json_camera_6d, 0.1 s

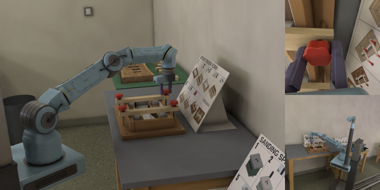R 135 -21 1937, 5 95 31, 91 -17 38, 36. Base. Camera 693, -5 -95 -31
{"arm": {"position": [0.135, -0.021, 1.937], "rotation": [-0.411, -0.267, 0.872, 0.910, -0.172, 0.376], "gripper": 0.036}, "base": [0.000, 0.000, 0.000]}

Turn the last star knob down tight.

{"arm": {"position": [0.136, -0.017, 1.924], "rotation": [0.053, -0.311, 0.949, 0.998, -0.024, -0.064], "gripper": 0.027}, "base": [0.000, 0.000, 0.000]}
